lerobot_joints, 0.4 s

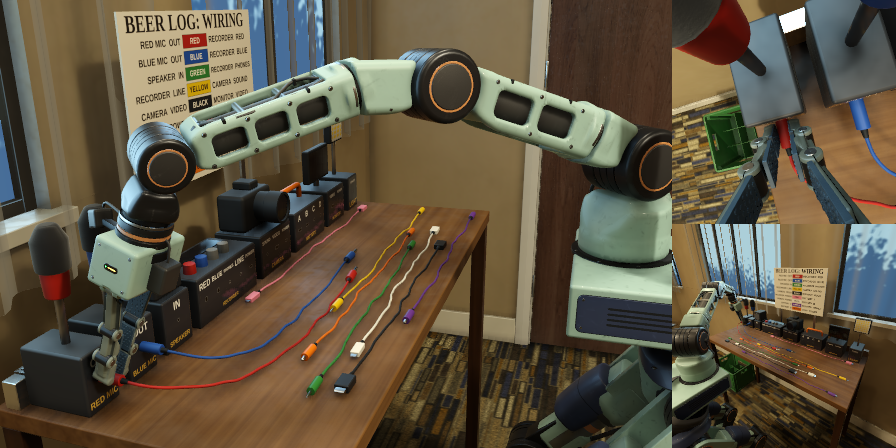R joints -41 63 2 42 -13 58 49, 628 478 66, 33 7 -94, -1 -100 -8, 14. Torso joints 280. Base. Camera 87 1077 480, 35 -89 -30, -93 -35 -3
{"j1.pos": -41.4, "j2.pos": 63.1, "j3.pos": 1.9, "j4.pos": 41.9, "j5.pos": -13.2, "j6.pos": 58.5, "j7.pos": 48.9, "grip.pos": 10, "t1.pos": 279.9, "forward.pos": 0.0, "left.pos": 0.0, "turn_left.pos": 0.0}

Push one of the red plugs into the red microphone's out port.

{"j1.pos": -40.8, "j2.pos": 66.5, "j3.pos": 1.7, "j4.pos": 35.6, "j5.pos": -13.4, "j6.pos": 60.4, "j7.pos": 47.8, "grip.pos": 0, "t1.pos": 279.9, "forward.pos": 0.0, "left.pos": 0.0, "turn_left.pos": 0.0}
